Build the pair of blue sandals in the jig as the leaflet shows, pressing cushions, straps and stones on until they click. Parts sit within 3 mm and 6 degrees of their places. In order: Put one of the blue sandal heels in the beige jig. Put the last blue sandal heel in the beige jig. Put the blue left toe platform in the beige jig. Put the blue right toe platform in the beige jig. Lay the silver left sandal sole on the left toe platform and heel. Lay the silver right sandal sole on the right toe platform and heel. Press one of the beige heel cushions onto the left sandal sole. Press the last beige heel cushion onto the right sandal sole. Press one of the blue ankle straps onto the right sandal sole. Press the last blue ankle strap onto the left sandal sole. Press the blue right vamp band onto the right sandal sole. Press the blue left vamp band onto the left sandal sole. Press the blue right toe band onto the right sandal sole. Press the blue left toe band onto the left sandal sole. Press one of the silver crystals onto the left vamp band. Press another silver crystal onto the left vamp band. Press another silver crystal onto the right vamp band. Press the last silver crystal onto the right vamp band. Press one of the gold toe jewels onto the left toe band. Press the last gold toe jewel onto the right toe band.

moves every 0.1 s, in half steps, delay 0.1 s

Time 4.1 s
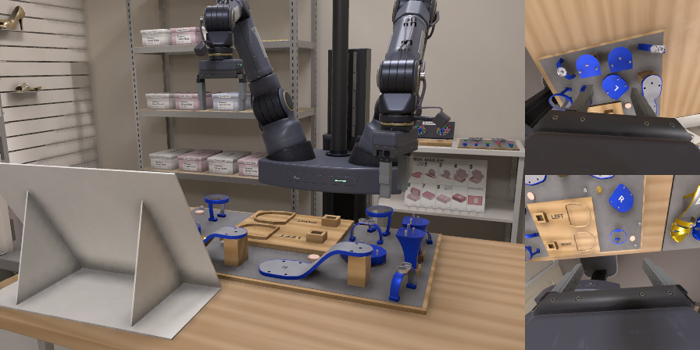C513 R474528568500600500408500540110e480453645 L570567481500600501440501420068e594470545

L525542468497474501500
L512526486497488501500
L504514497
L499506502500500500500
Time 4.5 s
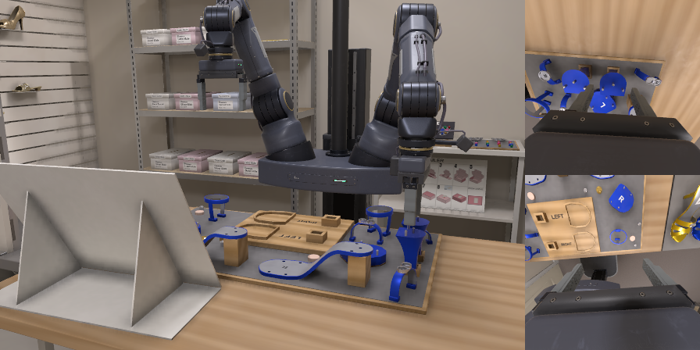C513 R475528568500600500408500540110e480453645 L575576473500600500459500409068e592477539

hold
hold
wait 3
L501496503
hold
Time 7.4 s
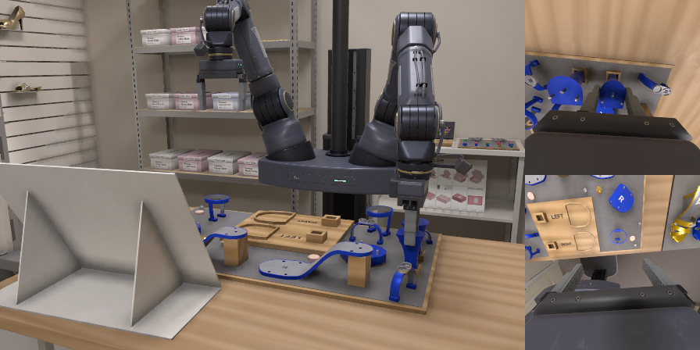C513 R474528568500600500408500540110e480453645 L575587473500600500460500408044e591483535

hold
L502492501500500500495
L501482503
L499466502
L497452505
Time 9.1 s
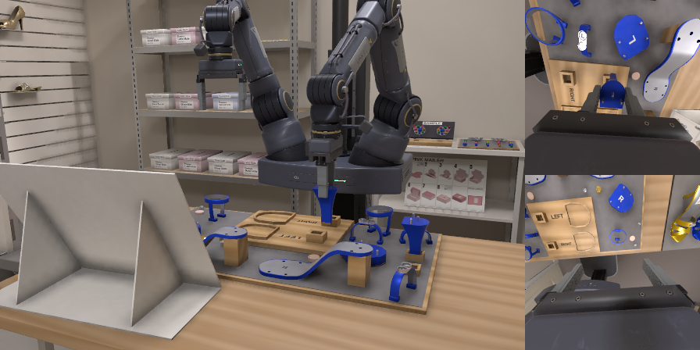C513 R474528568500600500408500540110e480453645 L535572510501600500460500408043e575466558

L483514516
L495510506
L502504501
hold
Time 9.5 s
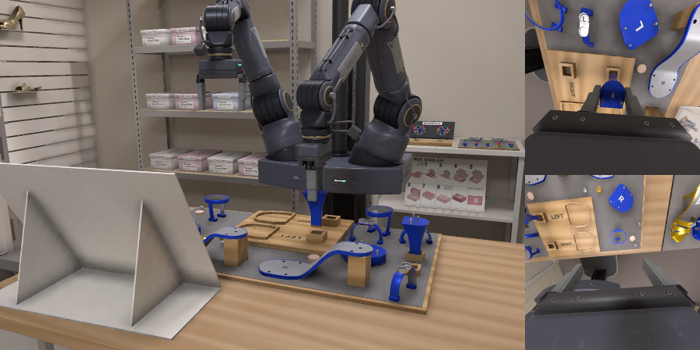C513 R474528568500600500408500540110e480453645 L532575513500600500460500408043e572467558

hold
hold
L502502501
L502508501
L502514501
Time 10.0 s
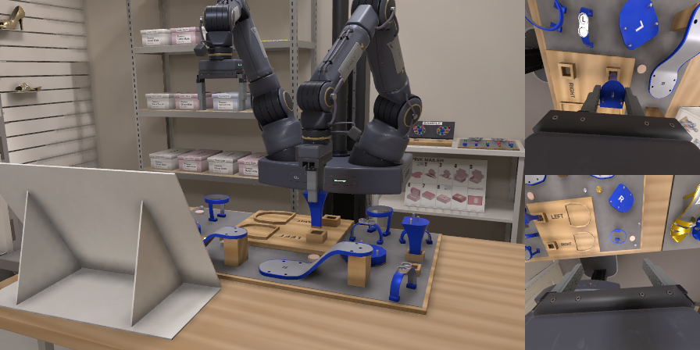C513 R474528568500600500408500540110e480453645 L532576513500600500460500408043e572467558

L502518501
L502518501
L501516503
L501514503
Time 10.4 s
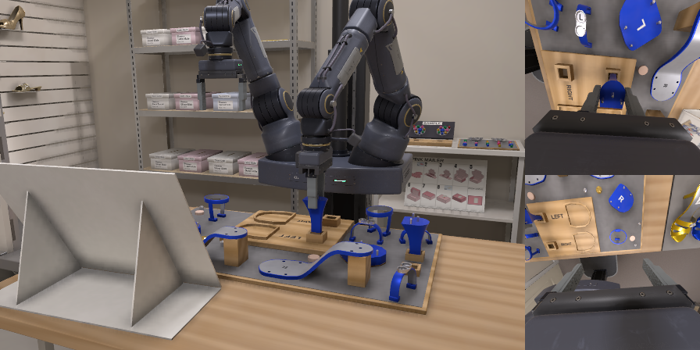C513 R474528568500600500408500540110e480453645 L532580513500600500460500408043e571468556

L502514501
L502512501
L502510501
L502506501
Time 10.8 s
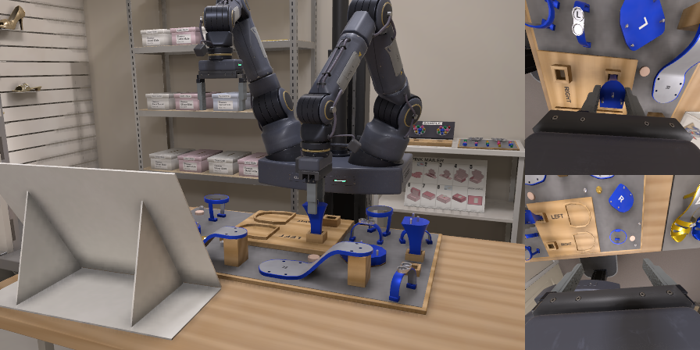C513 R474528568500600500408500540110e480453645 L532583513500600500460500408043e569470555

L502502501
hold
hold
L502498501500500500522
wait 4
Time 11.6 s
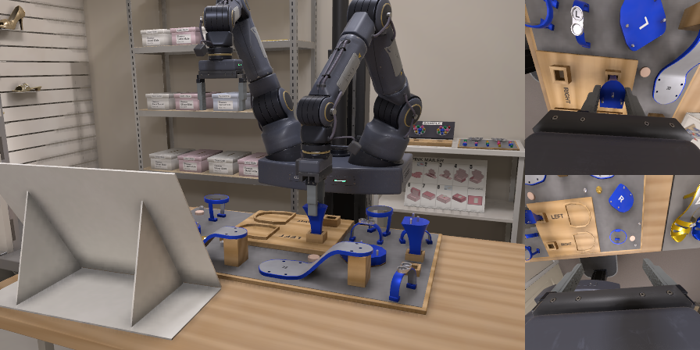C513 R474528568500600500408500540110e480453645 L532584513500600500460501408043e569470555

hold
L501500503
hold
L501496503
L502488501
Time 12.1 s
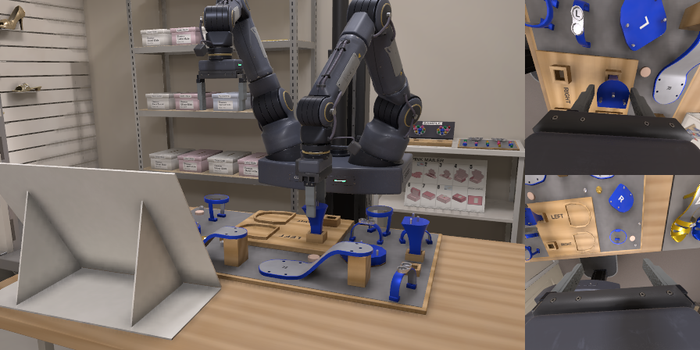C513 R474528568500600500408500540110e480453645 L532584513500600500460501408065e569470555

L502474501
L502460501
L511454497500500500504
L525452491
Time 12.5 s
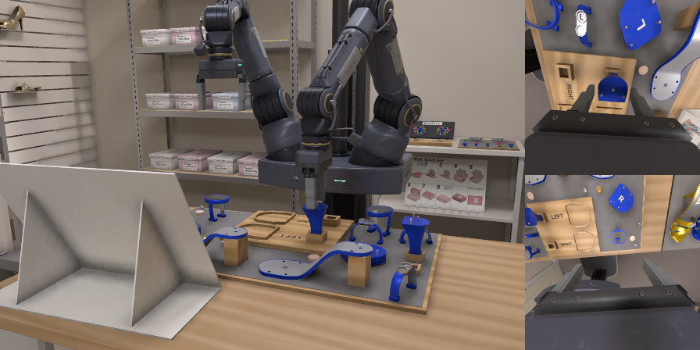C513 R474528568500600500408500540110e480453645 L532577513500600500460500408065e571468557

L548460482
L575474473500502500500
L594490466
L607500459
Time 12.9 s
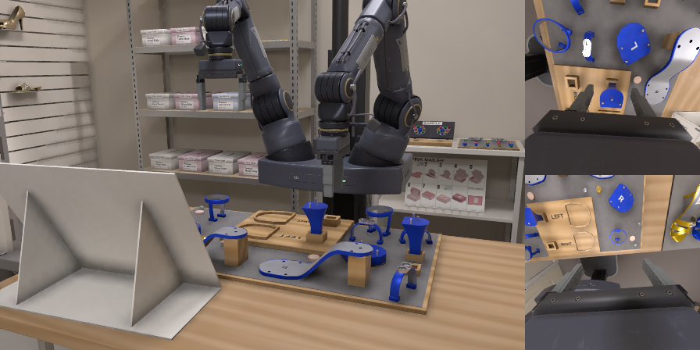C513 R474528568500600500408500540110e480453645 L544571508500600500459500409069e579464558

L615506456500502500500
L618506455
L610506458498502499500
L599510461
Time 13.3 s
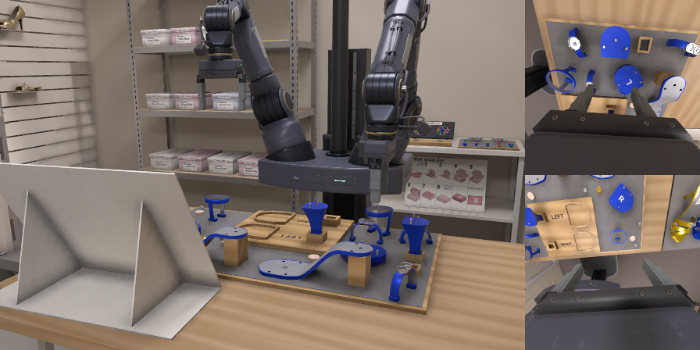C513 R474528568500600500408500540110e480453645 L568572498500600500458500409069e591464554

L579516469
L556518479500502500500
L531518491
L513514497
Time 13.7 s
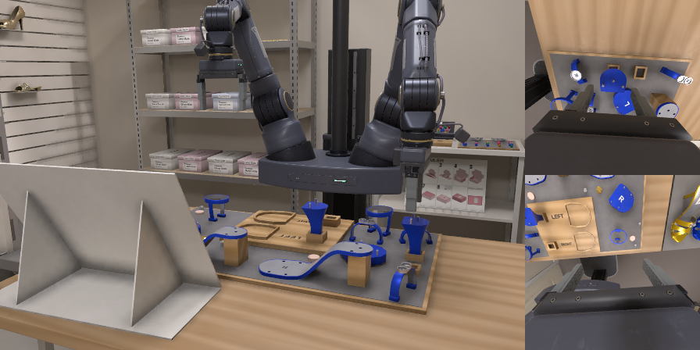C513 R475528568500600500408500540110e480453645 L583575492500600500457500410069e598466550

L502508501
hold
hold
hold
L502504501500498500500
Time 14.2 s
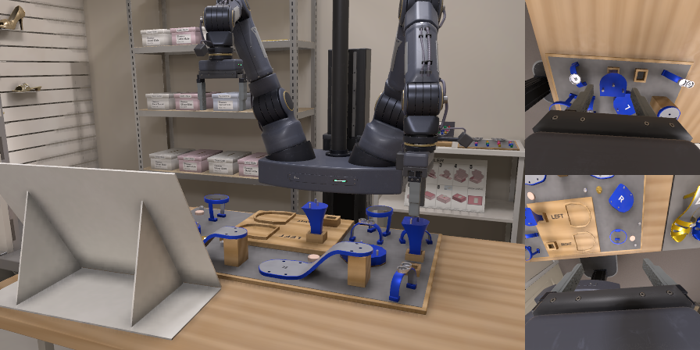C513 R474528568500600500408500540110e480453645 L583577492500600500457500410069e598467549

L500510500499496502500
L500522500499496502500
L500532500500496500500
L500536500
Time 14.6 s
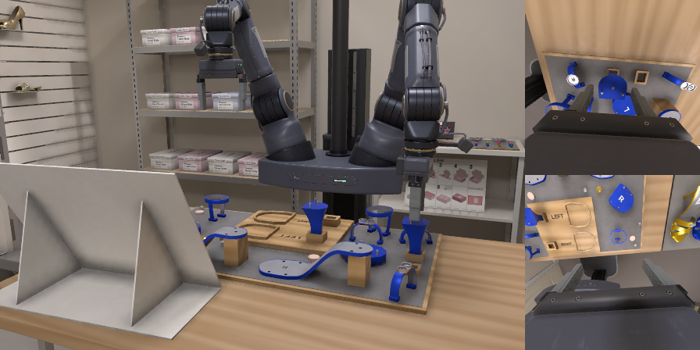C513 R474528568500600500408500540110e480453645 L583581491500600500459500409069e598468548

L500532500
L501520503
L501510503
hold
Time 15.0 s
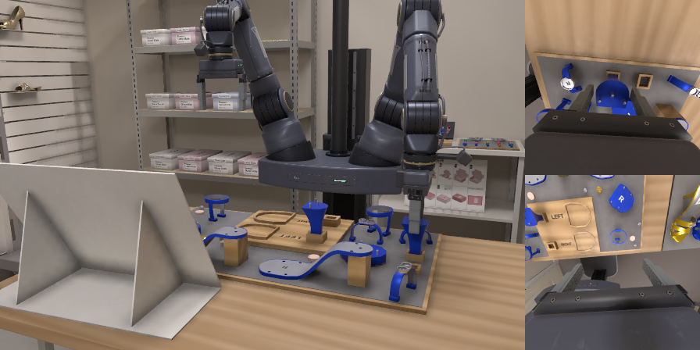C513 R474528568500600500408500540110e480453645 L583587491500600500460500408069e596471544

hold
L501498503500500500470
hold
hold
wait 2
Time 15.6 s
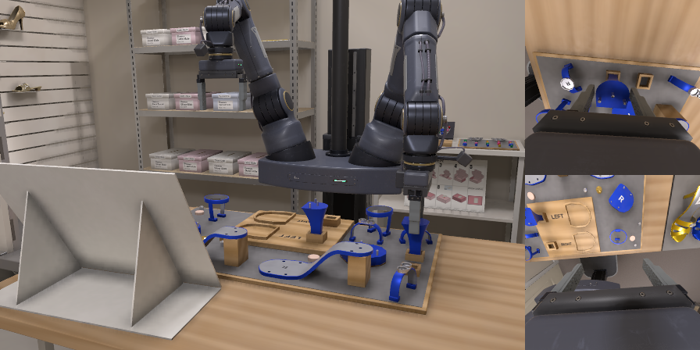C513 R474528568500600500408500540110e480453645 L583587491500600500460500408058e596471544

hold
hold
hold
hold
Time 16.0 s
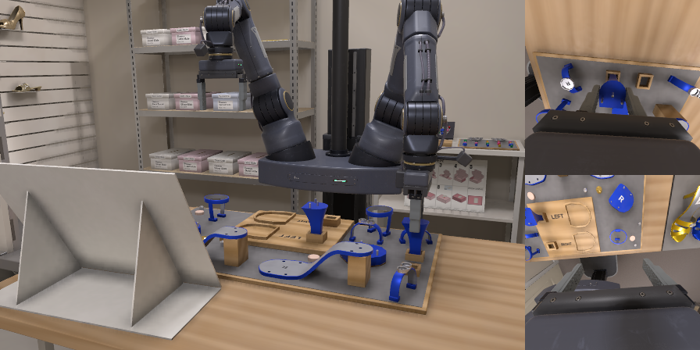C513 R474528568500600500408500540110e480453645 L583587491500600500460500408045e596471544

hold
hold
L501492503
L501482503
L499462502
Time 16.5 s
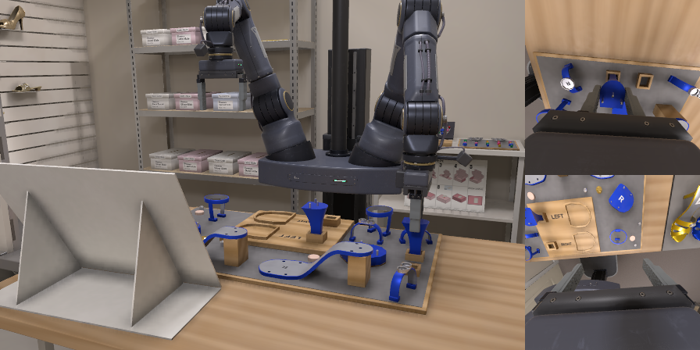C513 R474528568500600500408500540110e480453645 L583586491500600500460500408043e596471544

L498448504
L486442518
L474446536
L455458560e501466546
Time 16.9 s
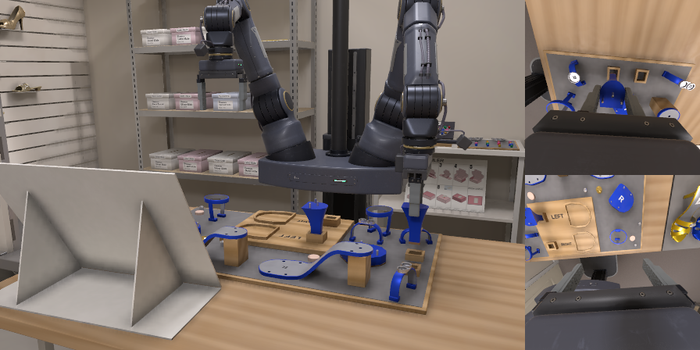C513 R475528568500600500408500540110e480453645 L582577493500600500460500408043e597466550

L438474581
L425484596
L419492604
L418496606
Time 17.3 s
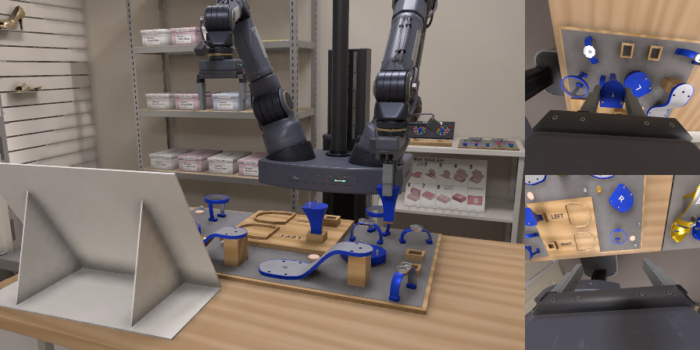C513 R474528568500600500408500540110e480453645 L570571508500600500460500408043e596459560

L418498606
L424502598
L431508590
L449514568
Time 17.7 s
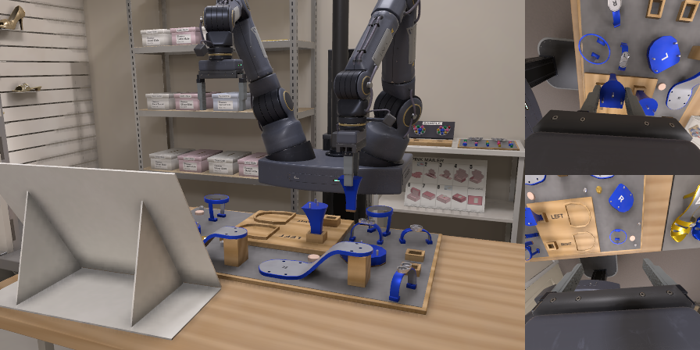C513 R474528568500600500408500540110e480453645 L553571531500600500460500408043e590455570

L466518548
L483516525
L495512509
L501506503
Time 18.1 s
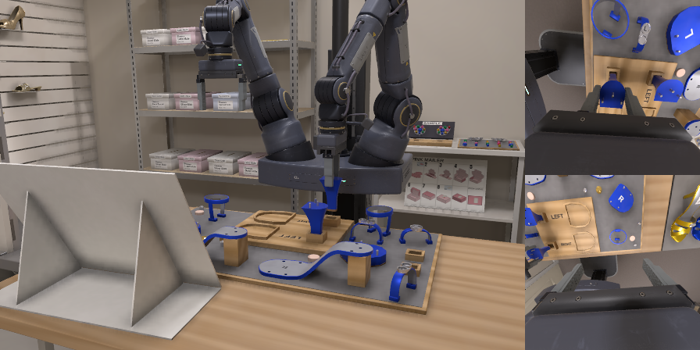C513 R474528568500600500408500540110e480453645 L545574541500600500460500408043e583455573

hold
hold
L501502498
L501508498
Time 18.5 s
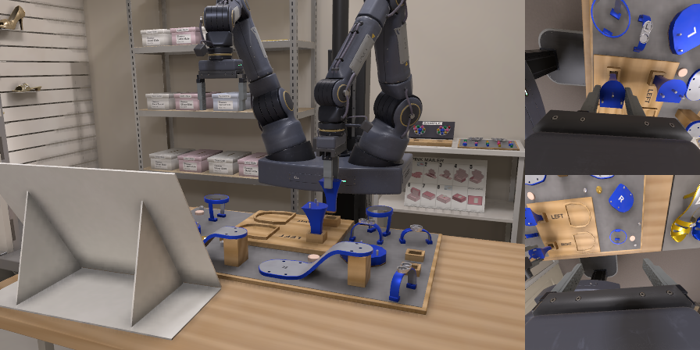C513 R474528568500600500408500540110e480453645 L544575541500600500460500408043e583455572

L500514500
L500518500
L500518500
L502516501
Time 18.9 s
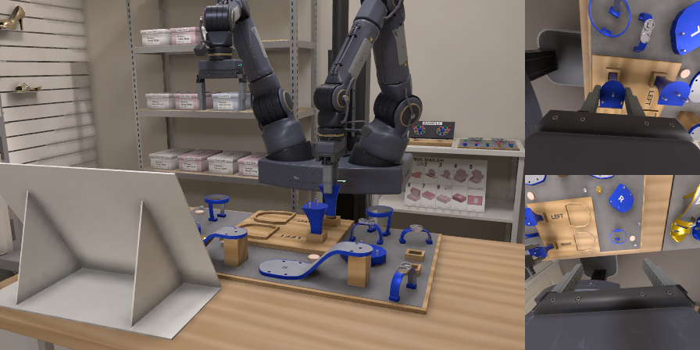C513 R474528568500600500408500540110e480453645 L544579541500600500460500408043e581457571

L502514501
L502514501
L502512501
L502510501
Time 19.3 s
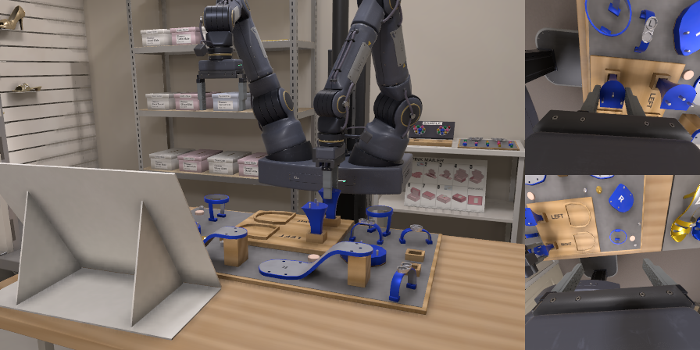C513 R474528568500600500408500540110e480453645 L544582541500600500460500408043e578458569

L502506501
L502502501
L501500503
hold
hold
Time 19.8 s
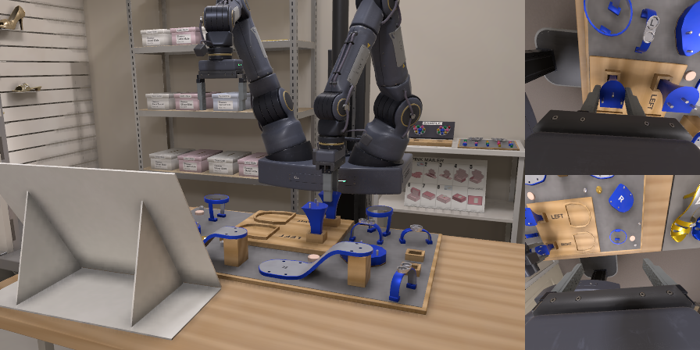C513 R474528568500600500408500540110e480453645 L544583541500600500460500408043e577459568

hold
hold
hold
L504500502
hold
hold
hold
L502500501500500500522
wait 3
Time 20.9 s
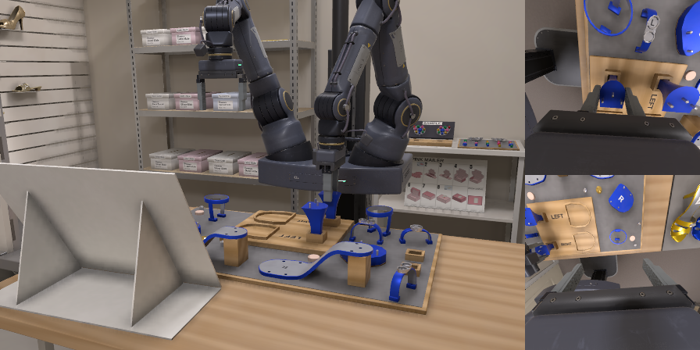C513 R474528568500600500408500540110e480453645 L544583541500600500460500408043e577459568

hold
L502500501
hold
hold
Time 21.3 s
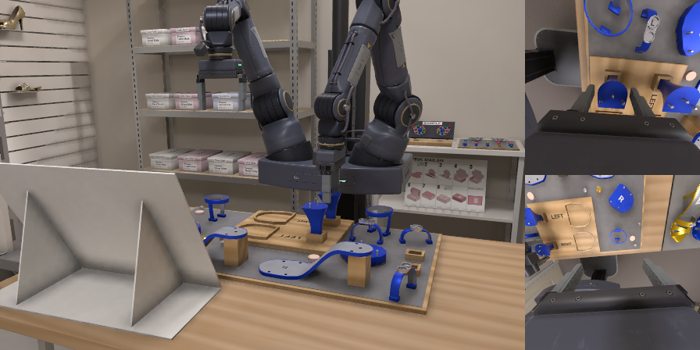C513 R474528568500600500408500540110e480453645 L544584541500600500460500408065e577459568

L502494501
L502488501
L502476501
L502462501
L502452496500506500530
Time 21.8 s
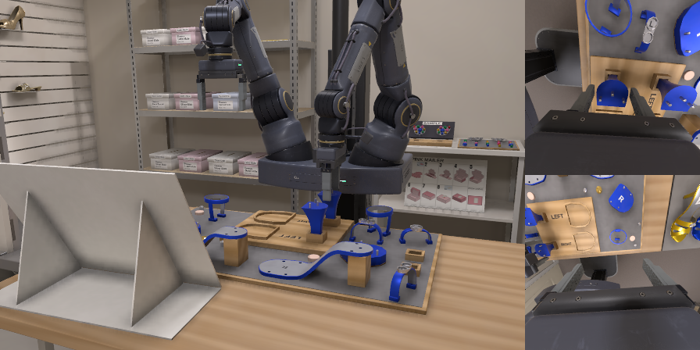C513 R474528568500600500408500540110e480453645 L544581541500600500460500408065e579458569

L503452490500516500500
L504462479500532500500
L508478468500548500500
L510492458500560500500
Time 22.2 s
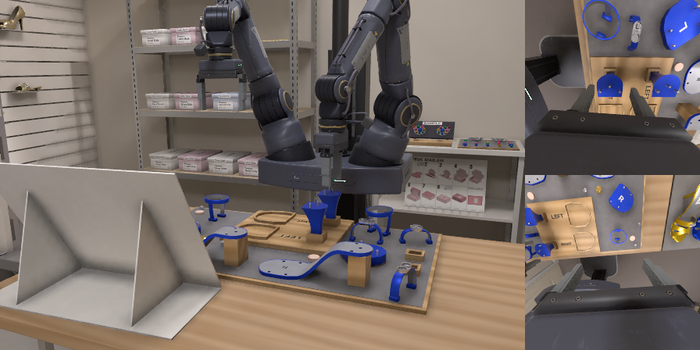C513 R474528568500600500408500540110e480453645 L545572539500600500449500414069e586455571

L511502452498566499500
L511506449498570499500
L510506451500572500500
L511506452500574500500
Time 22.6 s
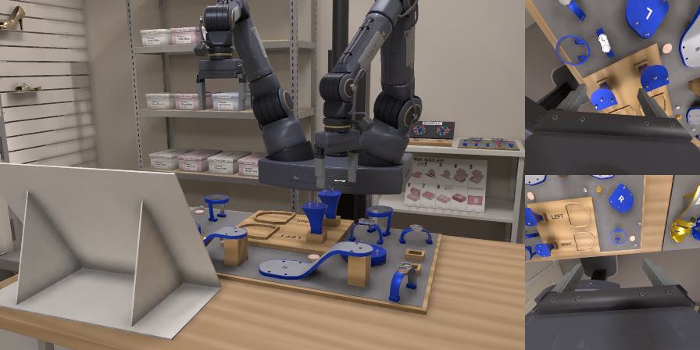C513 R474528568500600500408500540110e480453645 L546572528500600500415500447095e589458564

L512506450500572500500
L511506449500572500500
L510506451500572500500
L510508451500572500500
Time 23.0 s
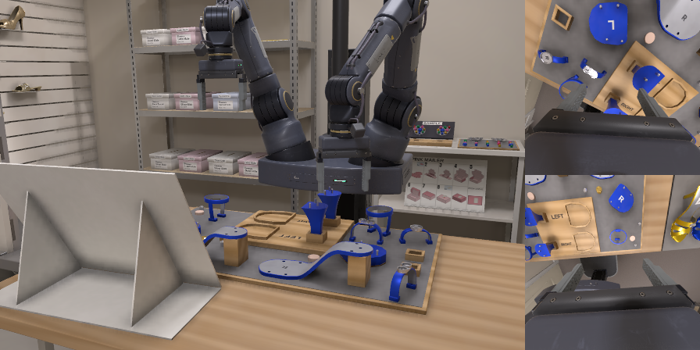C513 R474528568500600500408500540110e480453645 L548573517500600500400500498095e592462556

L511508452499570502500
L511512452499572502500
L511516452500572500500e518534457
L511524449498574499500e517540455
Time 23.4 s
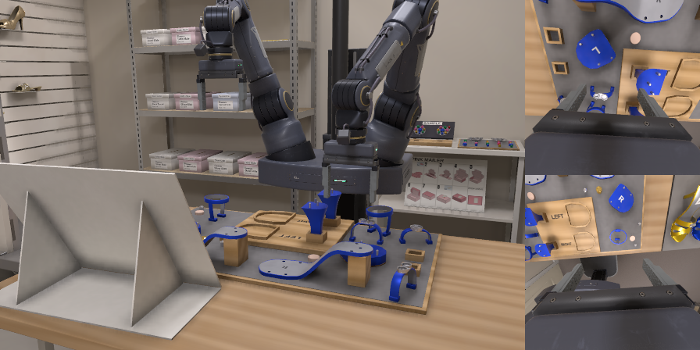C513 R474528568500600500408500540110e480453645 L550575507499600500413499549095e596467548

L511530449498572499500
L509536453500568500500
L508540459499562502500
L508542468499550502500
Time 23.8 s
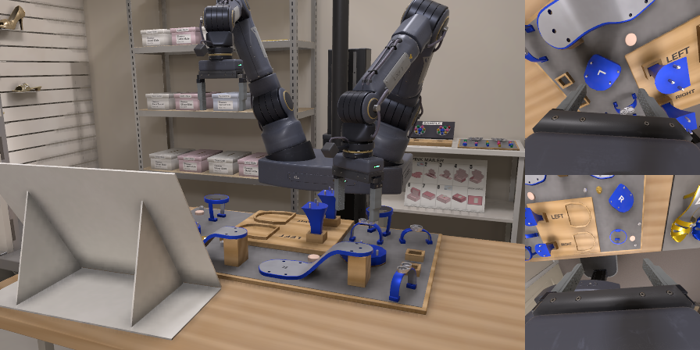C513 R474528568500600500408500540110e480453645 L552582496500600501450500587095e598477539

L505538478498534499500
L505528487498520499500
L502518496
L500508500
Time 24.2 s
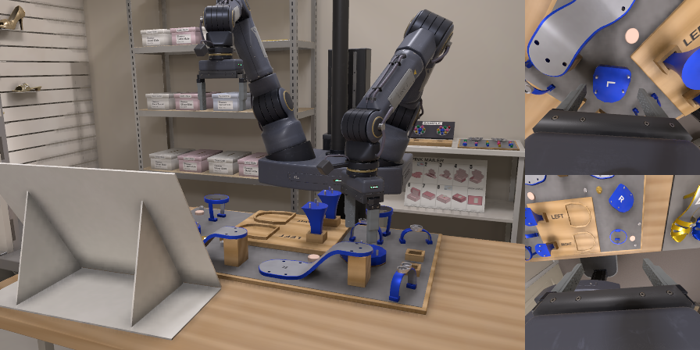C513 R474528568500600500408500540110e480453645 L553590490500600500476500597095e599484533

L499504502500500500500
hold
hold
hold
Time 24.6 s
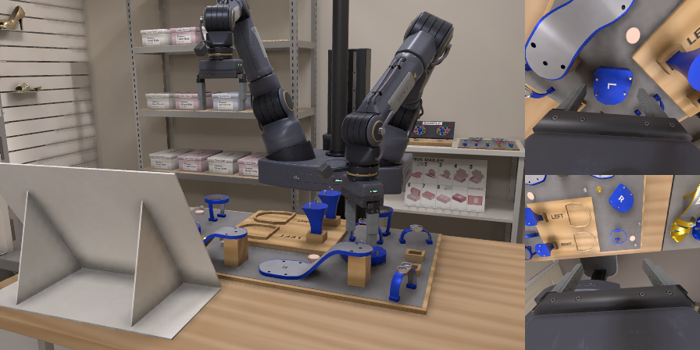C513 R474528568500600500408500540110e480453645 L553592490500600500477500597095e598485532

L501504503
L501510503
L499524502
L500534500
L500536500
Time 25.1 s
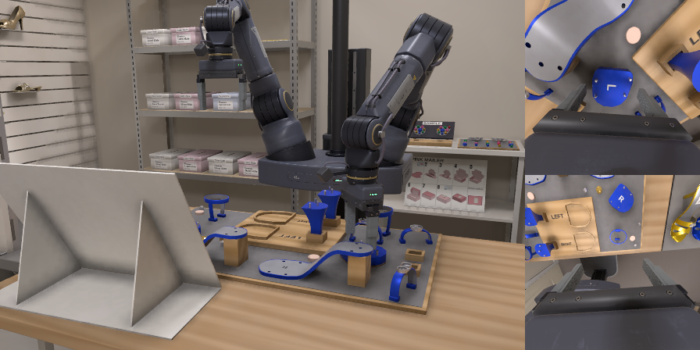C513 R474528568500600500408500540110e480453645 L553594490500600500477500597095e598486532

L502532501
L501522503
L501512503
L502502501499502502500
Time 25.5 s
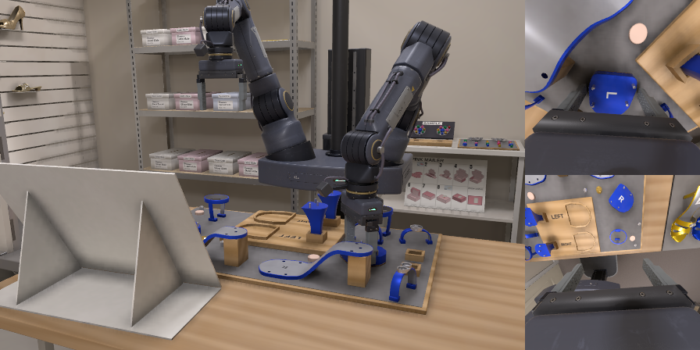C513 R474528568500600500408500540110e480453645 L553601490500600500477500597095e596490529

L502500501
hold
L499498502500500500475
L499498502
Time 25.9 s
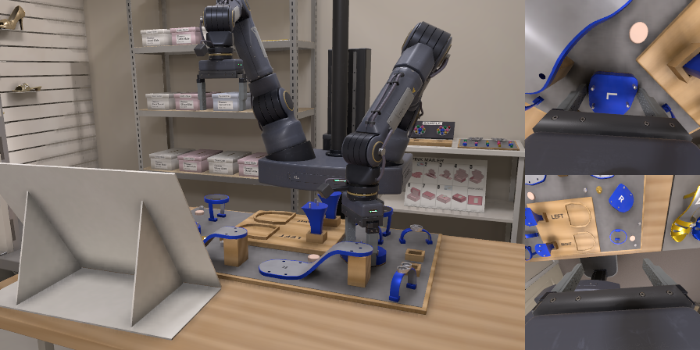C513 R474528568500600500408500540110e480453645 L553602490499600500478500597095e596491529

hold
hold
hold
hold
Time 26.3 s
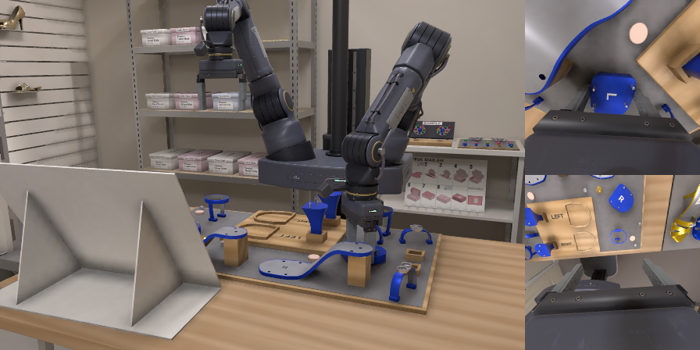C513 R474528568500600500408500540110e480453645 L553602490500600500478500597077e596491529

hold
hold
hold
L501492503
L498480504500496500500
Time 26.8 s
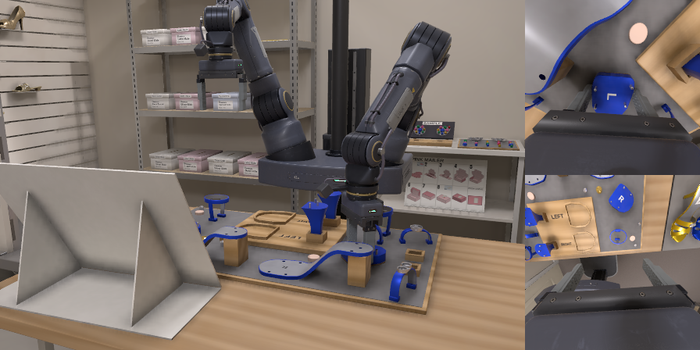C513 R474528568500600500408500540110e480453645 L553602490500600500478500597073e596491529

L491458509500488500500
L484438514498476499500
L470418523500460500500
L460406529500448500500
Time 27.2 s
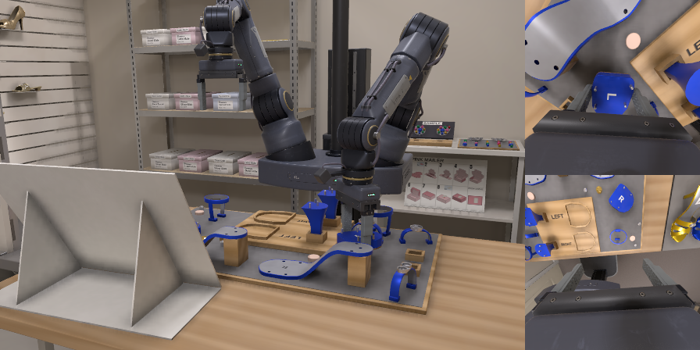C513 R474528568500600500408500540110e480453645 L550592492500600500465500594072e596485532

L453410534500438500500
L448424539500432500500
L445446541500428500500
L446468540500430500500
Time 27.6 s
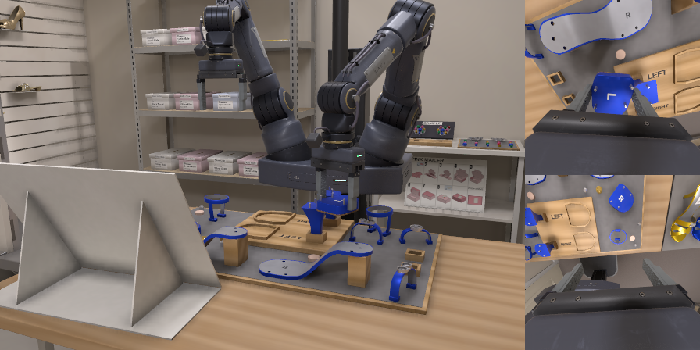C513 R474528568500600500408500540110e480453645 L540574499500600499427500568072e591474542

L443482540500428500500
L446492540502428501500
L446498540502428501500
L448500540500428500500
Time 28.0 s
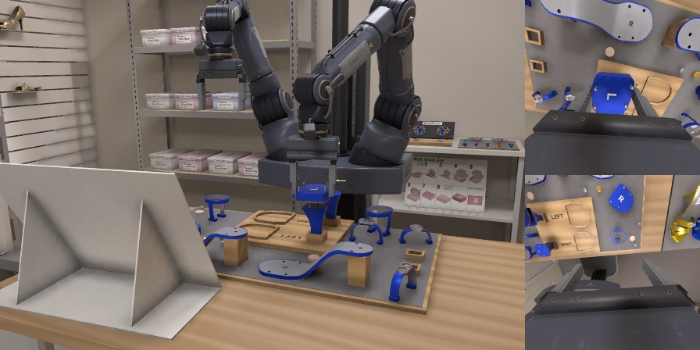C513 R474528568500600500408500540110e480453645 L528571507500600500402500521072e581471548

L445504541500428500500
L445510541499426502500
L447520538499428502500e449510521
L448530540500428500500e444518521
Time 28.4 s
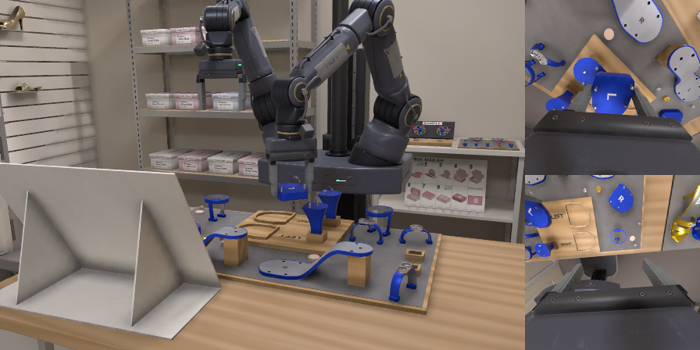C513 R474528568500600500408500540110e480453645 L516573516500600499405500468072e570470554

L448540540500426500500
L446544540499428502500
L450546535499434502500
L456546533500442500500
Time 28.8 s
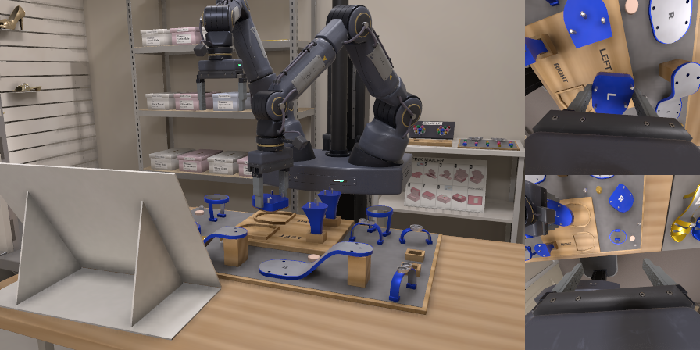C513 R474528568500600500408500540110e480453645 L504582524500600499434500425072e557475559

L469542525500456500500
L480534517499470502500
L492522507499486502500
L498514504
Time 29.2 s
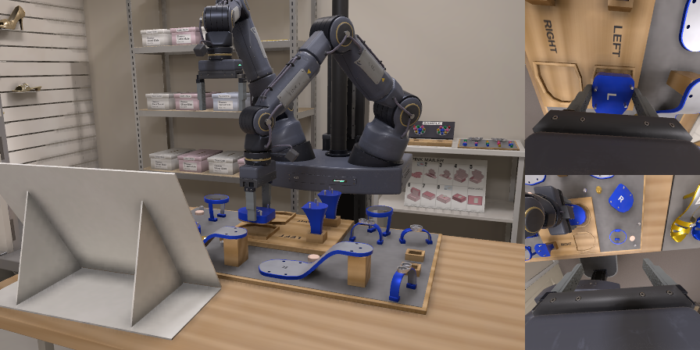C513 R474528568500600500408500540110e480453645 L498591529500600499459500409072e548481563

L502506501
L504502502500500500500
L504498502
hold
hold
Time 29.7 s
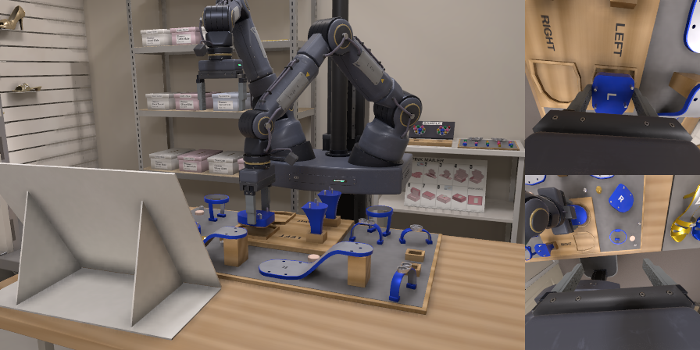C513 R474528568500600500408500540110e480453645 L498592529500600499459500409072e546482563

hold
L502502501
L503506499
L501512498
L501518498
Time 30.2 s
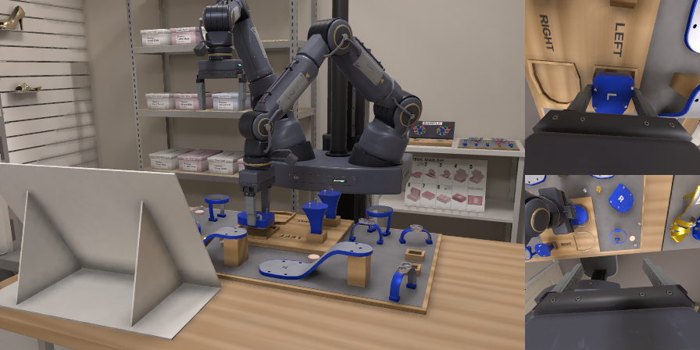C513 R474528568500600500408500540110e480453645 L498593529500600499459500409072e546482563

L502518501499502502500
L502514501
L502512501
L502508501
